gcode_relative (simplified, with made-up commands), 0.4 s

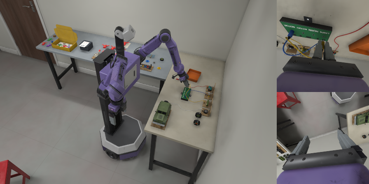R 354 -476 1262, 0 0 -100, 0 100 0, 94. L 507 407 849, 52 8 -85, -15 99 0, 12. Base. Camera 785 -1008 2134, -35 61 -71, 87 50 0

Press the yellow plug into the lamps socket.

T2 G91 G1 X0.4 Y0.7 Z-1.5 A0.3 B-1.8 C0.2 S0.0
